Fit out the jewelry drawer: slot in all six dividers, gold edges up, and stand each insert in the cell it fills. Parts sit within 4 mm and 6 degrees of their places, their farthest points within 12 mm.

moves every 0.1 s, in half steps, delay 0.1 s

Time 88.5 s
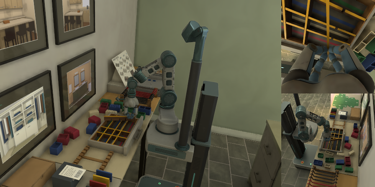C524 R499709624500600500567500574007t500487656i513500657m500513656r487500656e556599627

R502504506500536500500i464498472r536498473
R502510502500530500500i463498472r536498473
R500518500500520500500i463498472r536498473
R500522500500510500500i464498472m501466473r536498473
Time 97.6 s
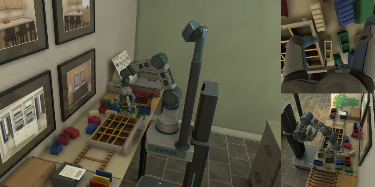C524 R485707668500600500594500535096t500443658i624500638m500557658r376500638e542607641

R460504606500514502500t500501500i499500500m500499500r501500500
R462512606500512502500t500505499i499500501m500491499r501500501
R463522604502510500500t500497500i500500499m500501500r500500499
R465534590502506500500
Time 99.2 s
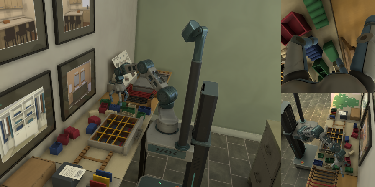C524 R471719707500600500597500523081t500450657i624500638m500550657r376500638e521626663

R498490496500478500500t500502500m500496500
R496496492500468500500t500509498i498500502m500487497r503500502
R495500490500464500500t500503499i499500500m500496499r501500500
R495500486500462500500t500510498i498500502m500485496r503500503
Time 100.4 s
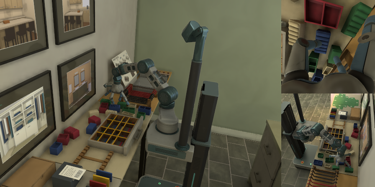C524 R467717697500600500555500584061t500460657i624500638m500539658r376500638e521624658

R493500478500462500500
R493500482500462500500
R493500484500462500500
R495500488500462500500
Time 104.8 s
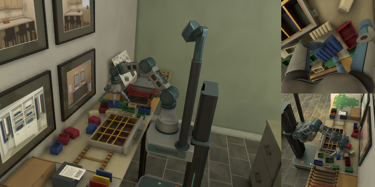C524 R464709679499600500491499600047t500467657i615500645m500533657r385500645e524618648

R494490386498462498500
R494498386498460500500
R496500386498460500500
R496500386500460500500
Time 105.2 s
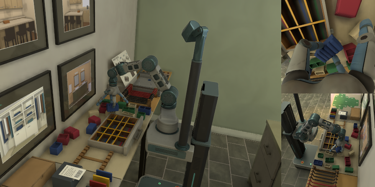C524 R463706656500600500464500593047t500467657i615500645m500533657r385500645e527612638

R496498386500460498500
R494500386498462498500
R496500384498462500500e496502460
R496500386498460500500
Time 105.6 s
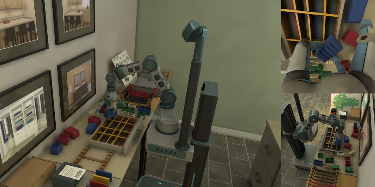C524 R462706632500600500439500579047t500467657i615500645m500533657r385500645e527609629

R496498386500460500500
R494500386500460500500
R496500386500462500500
R496498388498462500500
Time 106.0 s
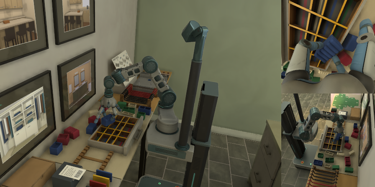C524 R461706608500600501419499559047t500467657i615500645m500533657r385500645e525609620

R494498390498464500500
R495500398500466500500
R498506416500472500500
R499512438498480500500
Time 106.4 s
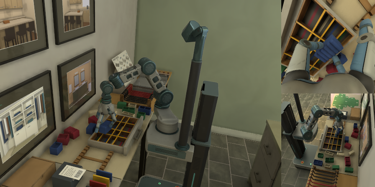C524 R460706585500600501406500535047t500467657i615500645m500533657r385500645e520610612

R500520464498488500500e487518481
R499524482
R500518494500498500500
R498510498
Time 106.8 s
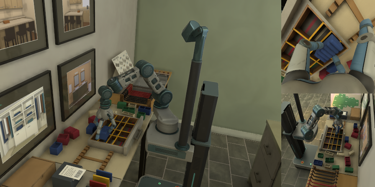C524 R460709576500600500403500525047t500467657i615500645m500533657r385500645e517613607

hold
R500500502
R500500502
hold
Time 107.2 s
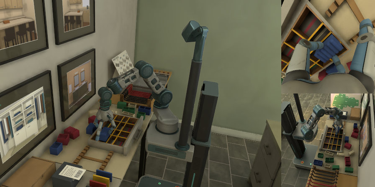C524 R460711575500600500403500525047t500467657i615500645m500533657r385500645e516613606

hold
hold
R500504502
R502510502500502498500
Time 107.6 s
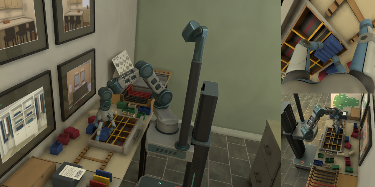C524 R460711575500600500403500525047t500467657i615500645m500533657r385500645e516613607

R502522502
R500534500
R500542500
R500542500
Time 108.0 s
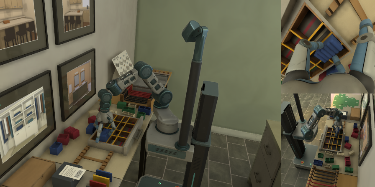C524 R460715576501600500403501526047t500467657i615500645m500533657r385500645e515615606

R500528500
R500514500
R500504500
hold
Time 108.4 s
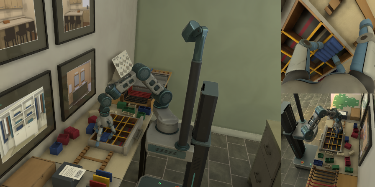C524 R460722576501600500403501526047t500467657i615500645m500533657r385500645e512617605

hold
Rt500501500m500499500
Rt500501500m500501500
R500498500t500498500m500502500
R500496500t500496500m500504500
R500490502t500489500i502500498m500510500r498500498
R500482504t500479500i505500496m500521500r495500496
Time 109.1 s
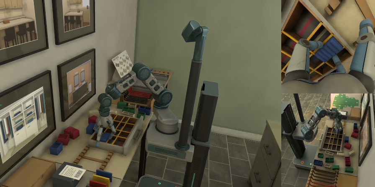C524 R460721576501600500403501526053t500464658i615500645m500536657r385500645e512617605

R501472520t500479500i507500495m500522500r493500495
R500466538i505500496r494500495
R500474568i504500497
R501490590500498500500r498500498
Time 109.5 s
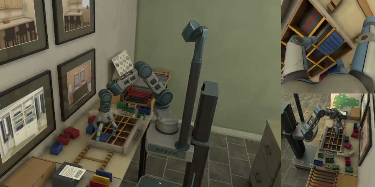C524 R460716581501600500403501526096t500442658i622500640m500557658r378500640e515614608

R500498608498498500500i502500498
R502500612498498500500r499500499
R502500614498498500500e521500549
R500500614496498502500e519504551
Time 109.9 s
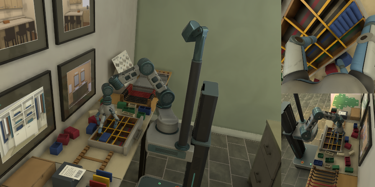C524 R460715603501600499403501524099t500441658i624500638m500559657r376500639e519612617

R500500614496498502500e515506549
R500502614e511506548
R500500614498498500500e505506548
R500500614496498500500e505514552
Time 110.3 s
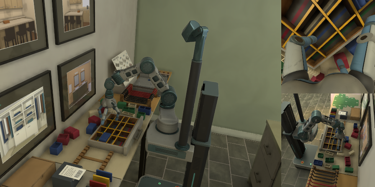C524 R460715627500600496403500523099t500441658i624500638m500559657r376500638e522613628

R500500614496498502500
R502500614
R500504610
R499510600500498500500
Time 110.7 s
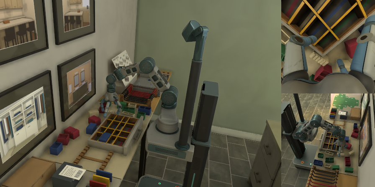C524 R460715652499600493402500521099t500441658i624500638m500559657r376500638e523616639

R500516578
R499522552
R497518526
R499512510
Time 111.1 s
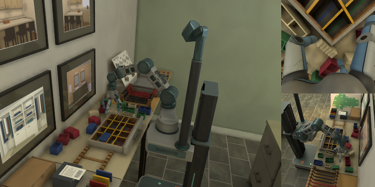C524 R460719666499600493402501520099t500441658i624500638m500559657r376500638e520620647

hold
hold
hold
hold
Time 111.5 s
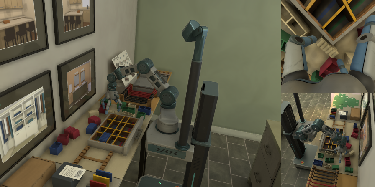C524 R460720667499600493402500520099t500441658i624500638m500559657r376500638e520621648

R502504500
R502510500
R500520500
R500528500
R500524500
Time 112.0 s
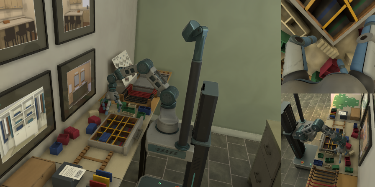C524 R460722667499600493402500520099t500441658i624500638m500559657r376500638e519621648

R500516500
hold
hold
hold
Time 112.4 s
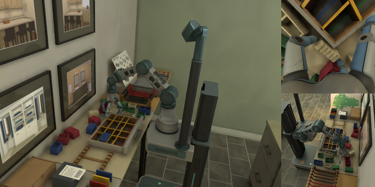C524 R460726667499600493402500520099t500441658i624500638m500559657r376500638e518623648

Rt500505500m500495500
hold
Rt500505500m500495500
Rt500505500m500495500
Rt500505500m500495500
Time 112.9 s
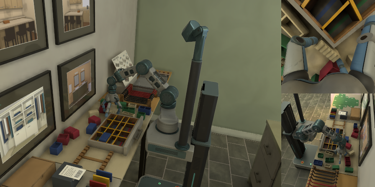C524 R460726667499600493402500520090t500446658i624500638m500555658r376500638e518623648

Rt500505500m500495500
Rt500502499m500497499
Ri498500502m500496499r502500502
Ri496500503r503500503
Rt500502500i496500504r504500503
Ri496500503r503500503
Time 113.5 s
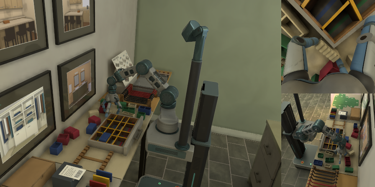C524 R460726667499600493402500520086t500448657i622500640m500553657r377500640e518623648

Ri495500504r503500502
Ri496500503r505500504
Ri496500503r503500503
R500496500r504500503
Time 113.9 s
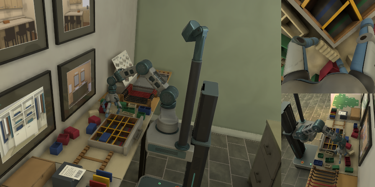C524 R460726667499600493402500520086t500448657i617500644m500553657r383500644e518623648

R500488500
R500468498r500500499
R500442496500496500500r501500500e522482491
R501426490500490500500
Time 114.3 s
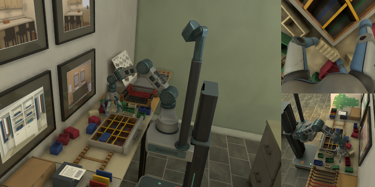C524 R460721667499600493402500520086t500448657i615500646m500553657r385500645e519622648

R503420484500482500500
R502432470500472500500
R504454454500464500500
R507476438498462500500
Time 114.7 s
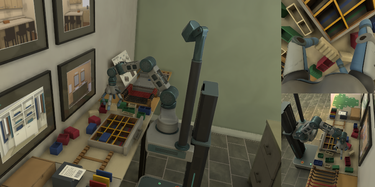C524 R461706662499600494400500504086t500448657i615500646m500553657r386500646e524616645

R510492423498462498500
R511498409500462498500
R513500397500460500500
R514500391500460500500
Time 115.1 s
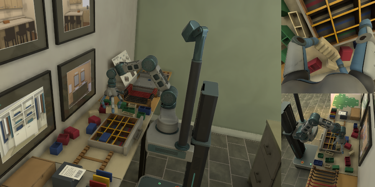C524 R463704645502600493403500476086t500448657i615500646m500553657r386500646e527612638

R514500389500462500500e510490459
R512500387500462500500e508498458
R514500387498460498500e506496462
R514498387498460498500
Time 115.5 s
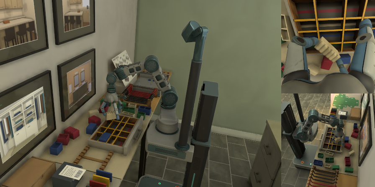C524 R466704622503600495414500450086t500448657i615500646m500553657r386500646e529610628

R514500385498460500500
R514500387500462500500
R514498391500462500500
R513500397500460500500
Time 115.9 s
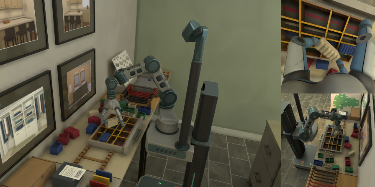C524 R469704598505600496431500427086t500448657i615500646m500553657r386500646e528608620

R511500405498460500500
R510500417498462498500
R508500433500462498500
R505508450500464500500
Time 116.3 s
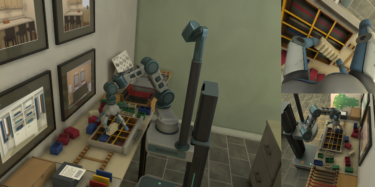C524 R472705579506600497455500411086t500448657i615500646m500553657r386500646e525608613

R504518466498470500500
R503524480498478500500
R501528490500488500500e493514488
R502524496
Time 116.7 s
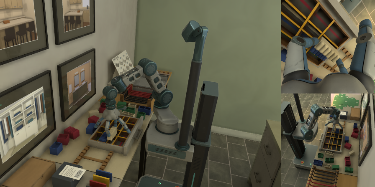C524 R472708572507600498474500404086t500448657i615500646m500553657r386500646e522609608

R500516500
hold
hold
R500500500
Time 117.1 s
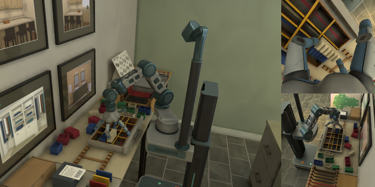C524 R472711572507600498474500403086t500448657i615500646m500553657r386500646e521611607

hold
R500500500500498500500
hold
hold
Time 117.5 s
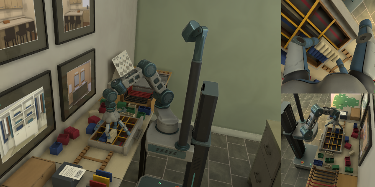C524 R472712572507600498475500403086t500448657i615500646m500553657r386500646e521611607

R500504502
R500508502
R500520502
R500532500498498500500
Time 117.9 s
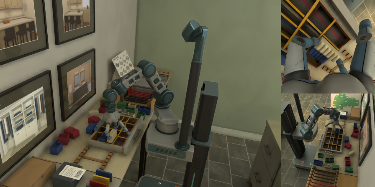C524 R472713572507600498475500403086t500448657i615500646m500553657r386500646e521611607

R502540500
R502538502500500500500
R500528500
R500514498
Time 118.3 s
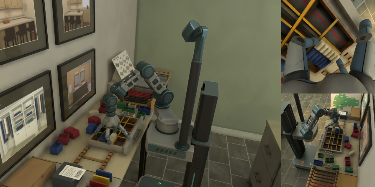C524 R473721573507600498476500403086t500448657i615500646m500553657r386500646e518614605

R500504500
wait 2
Rm500498500
R500500500t500501500m500499500
Rt500499500m500501500
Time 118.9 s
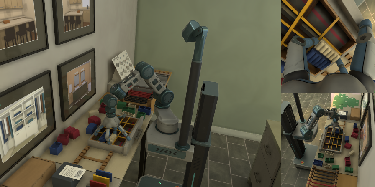C524 R473722572507600498475499403086t500448657i615500646m500553657r386500646e518614605

R500498500t500496500m500503500
R500492500m500504500
R500482502
R495470510t500498500i504500497r495500497
R487464523500504500500i507500495r494500495
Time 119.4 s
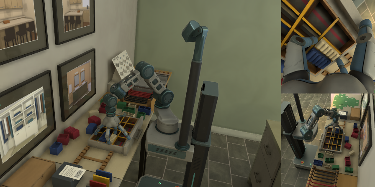C524 R473720573507600498475500403093t500444657i615500646m500556657r386500646e518614606

R474474547500510500500i507500494r493500494
R464488572500514500500i506500495r494500495
R455500591500520500500
R449502599500528500500e482518539
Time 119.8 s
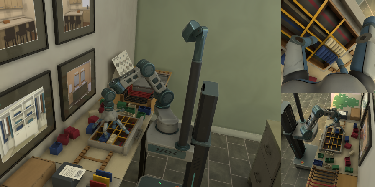C524 R468715582507600497470500405094t500443657i622500640m500557657r379500640e519612611

R447500603500534500500i501500499r499500499
R450500605502538500500
R447500603502538500500
R447500601502538500500
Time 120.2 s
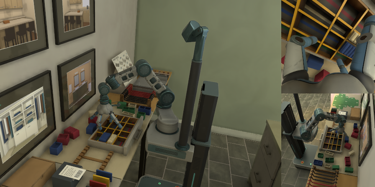C524 R457715603506600496449500414094t500443657i623500639m500557657r376500638e515615619

R447500603500540502500
R447500603500540502500
R447500603500540502500
R447500603502538500500
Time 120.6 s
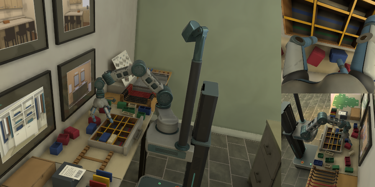C524 R446715624505600494426500432094t500443657i624500639m500557657r376500638e508619629

R447500603502536500500e462538544
R447502601502534500500
R449506599500528502500
R453512591500522502500
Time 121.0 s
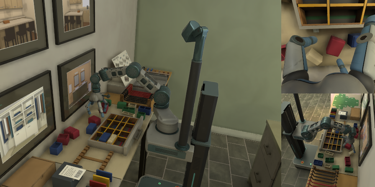C524 R435715646504600493411501454094t500443657i624500639m500557657r376500638e499627638

R464520572502516502500
R475524549502508502500
R485518525502504502500
R495510510
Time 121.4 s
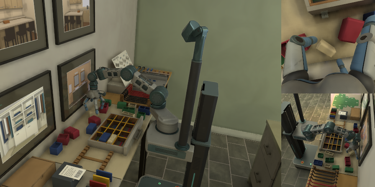C524 R427718662503600493406500465094t500443657i624500639m500557657r376500638e491635645

R498504500
Rm500501501
hold
R500502498500500498500
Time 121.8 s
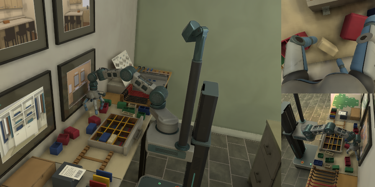C524 R426720663502600494406499466094t500443657i624500639m500556657r376500638e491636646

hold
R498504498t500503500m500496500
R498508498t500510499i498500502m500485498r504500504
R498516498t500517497i495500504m500474494r507500506
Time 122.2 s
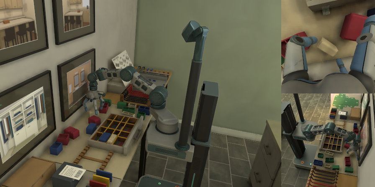C524 R426720663502600493406499466091t500445657i624500639m500554658r376500638e491636646

R500526500t500499500i501500499m500502500r499500499
R500530500t500494501m500511501r497500497
R500522500t500491502m500518503
R500522500m500519503
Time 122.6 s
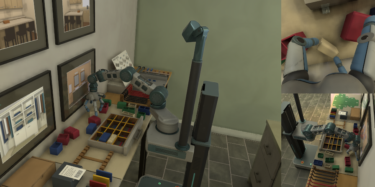C524 R426723663501600493406498466075t500448657i623500639m500542655r377500639e490637646

Rt500499500m500519503
Rm500521503
Rm500520503
Rm500516502
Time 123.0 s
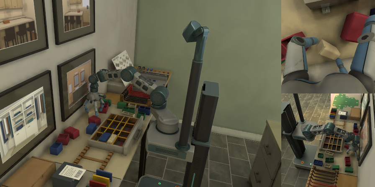C524 R426723662499600493406496465090t500446658i624500638m500555657r376500638e491637646

hold
R494502500m500504500
R494496500m500501500
R494492498m500499499
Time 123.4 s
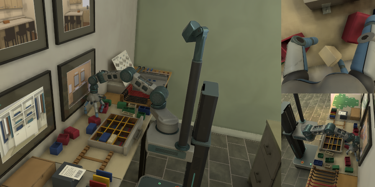C524 R426726663501600493406498465098t500446657i624500638m500563659r376500638e491638646

R494484500m500498499
R494472500m500498499
R494468502m500499499
R494476502m500500499
